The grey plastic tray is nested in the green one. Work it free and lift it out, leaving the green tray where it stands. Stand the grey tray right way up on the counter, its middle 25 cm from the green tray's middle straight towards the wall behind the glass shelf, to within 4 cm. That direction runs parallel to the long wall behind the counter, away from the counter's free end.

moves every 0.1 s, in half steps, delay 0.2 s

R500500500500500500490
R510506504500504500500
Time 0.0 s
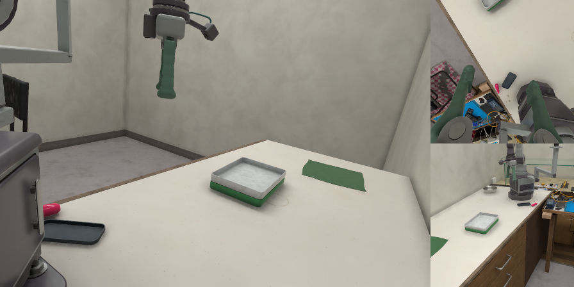C517 R476516376500600501522501403100

R524516512500510500480
R544528525500520500500
R563540535500528500490
R575550539500534500500
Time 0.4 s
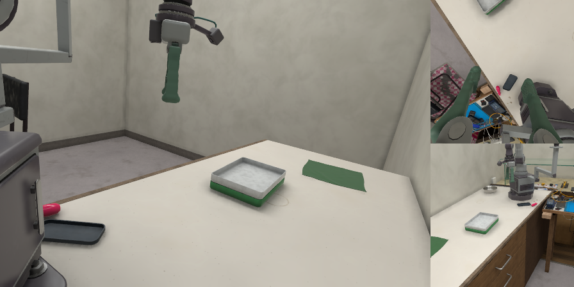C517 R481520379500600501515500401080

R579556541500536500490
R579560541500536498500
R579562541500536498489
R575564541502536498500
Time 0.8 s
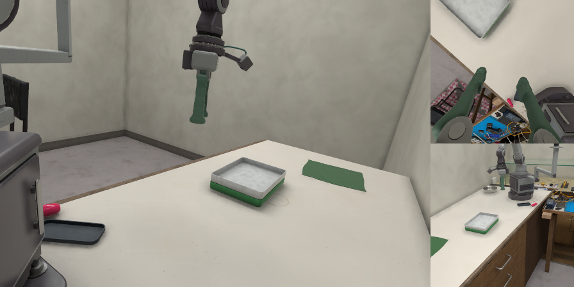C517 R498532388500600500489500401060

R573568539502538498490
R567572535500536498500
R557576531500534500500
R540570523502530500500
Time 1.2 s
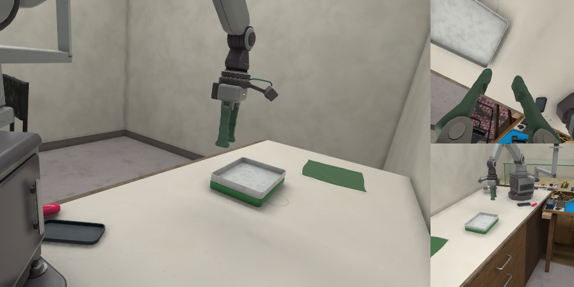C517 R514546396500600499462499407040

R522554512502522498500
R510532506500512498500
hold
hold
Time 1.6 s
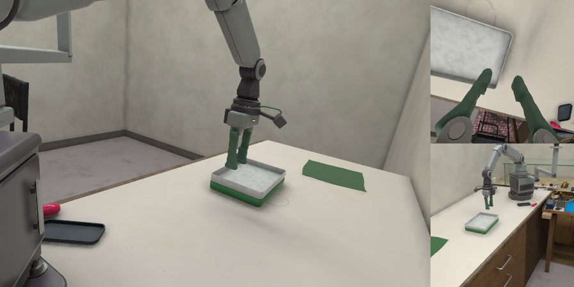C517 R519558399500600500447499415040

hold
hold
R500520498502500500493
R502538494502500500486
R502548494
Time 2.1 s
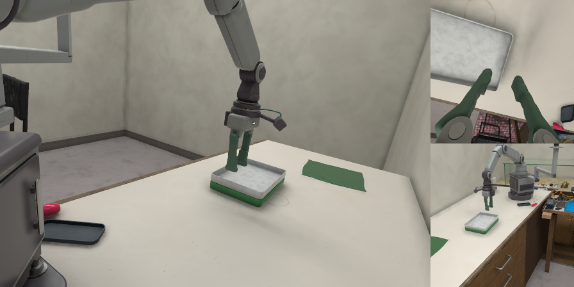C517 R520559399500600500447500415040

R502546498
R500538500
R500528500
R500516500
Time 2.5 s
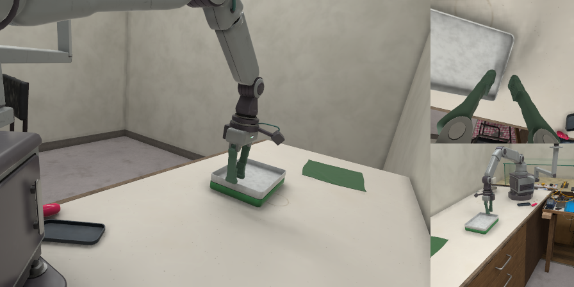C517 R520569398500600500447500415026

hold
R500500500
R500500500500500500474
hold
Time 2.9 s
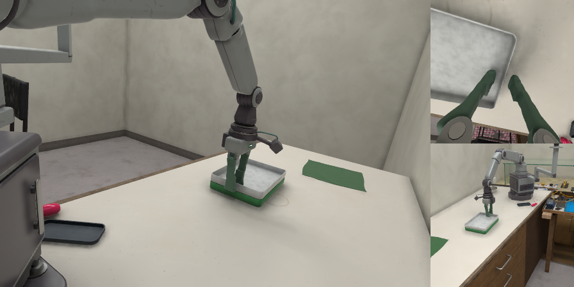C517 R520572398500600500447500415026

hold
hold
hold
hold
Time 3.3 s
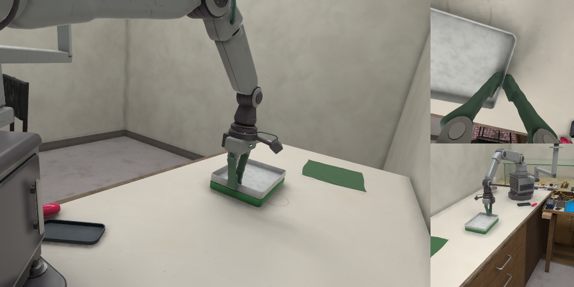C517 R520572398500600500447500415002

R500492500
R500484500
R500474500
R500466500
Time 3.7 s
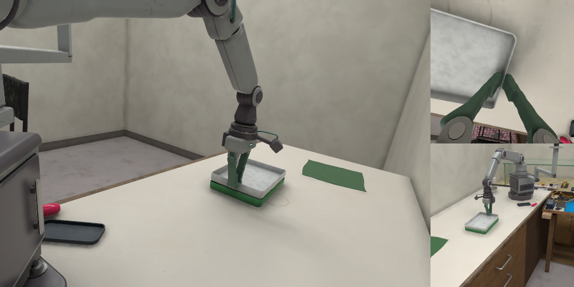C517 R520570398500600500447500415002

R500458500
R500456500
R500462500
R500470500
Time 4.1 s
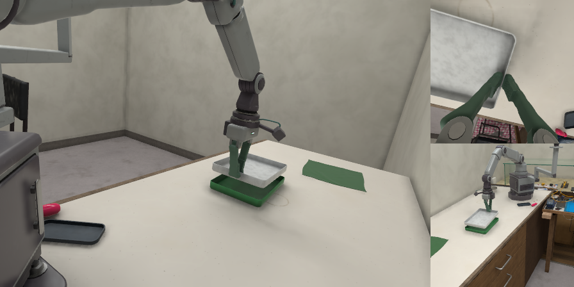C517 R520562398500600500447500415002

R500484500
R500494500
hold
hold
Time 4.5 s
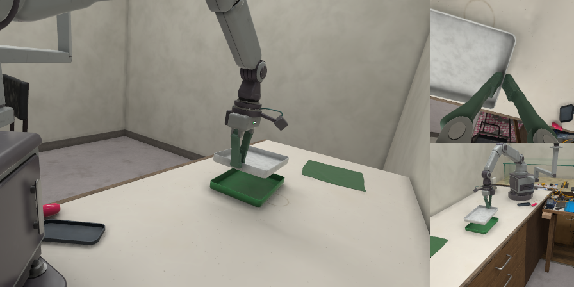C517 R520558398500600500447500415002

R492500486
R481500470
R469500451
R461500435
R453500423
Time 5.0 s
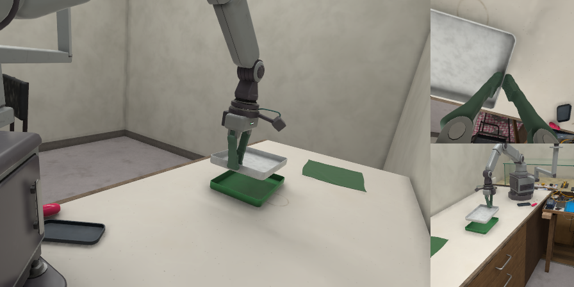C517 R516558392500600501447500415002

R447500417
R445500415498500500500
R448504413
R446508413
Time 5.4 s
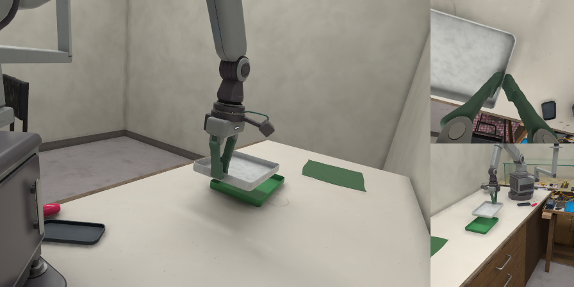C517 R505558375500600501447501415002

R445514415
R447524417
R451534421
R461546435
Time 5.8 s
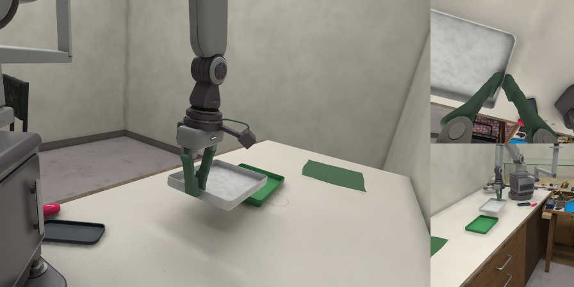C517 R494561356500600501447501415002

R471556451
R482554472
R492542488
R498532498
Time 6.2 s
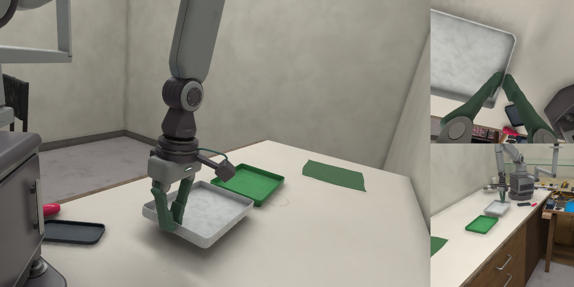C517 R487572346500600500447500415002

R500524500
R500514500
hold
hold
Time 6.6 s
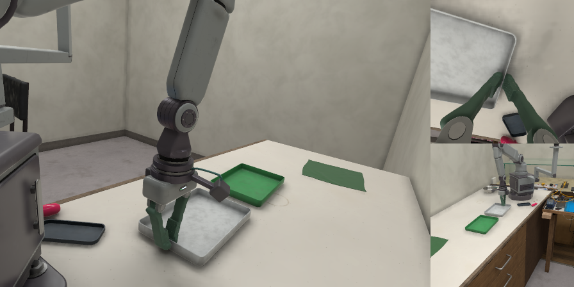C517 R487577345500600500447500415002

R500502500500500500514
hold
hold
hold
R500490500500500500506
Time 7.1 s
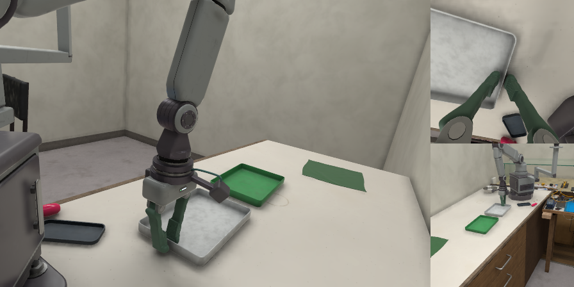C517 R487578345500600500447500415020

R500472500
R500450500500500500518
R500430500
R500420500500500500526
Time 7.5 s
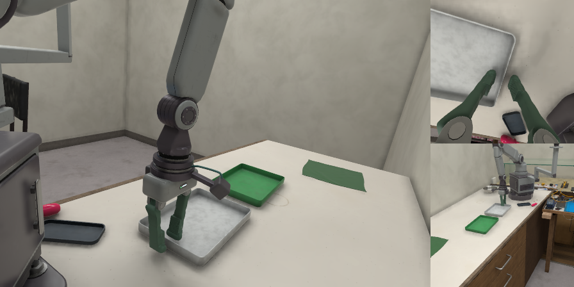C517 R487574345500600500447500415029

R498420500
R498428500498500500526
R500444500
R500464500
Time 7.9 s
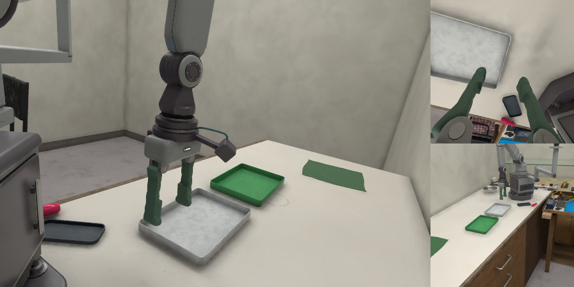C517 R487557345500600500447501415065

hold
R500498500
hold
hold
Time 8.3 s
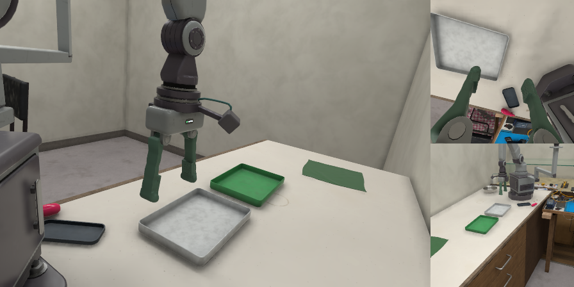C517 R487550345500600500447500415080

hold
hold
hold
hold
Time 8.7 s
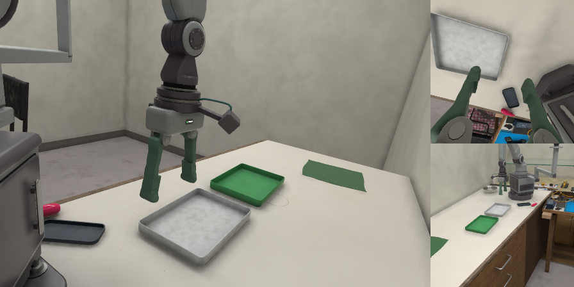C517 R487550345500600500447500415080

hold
hold
hold
hold
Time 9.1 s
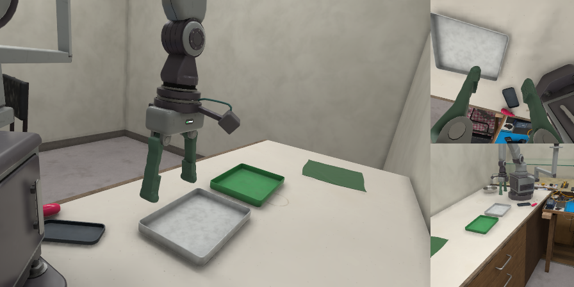C517 R487550345500600500447500415080

done
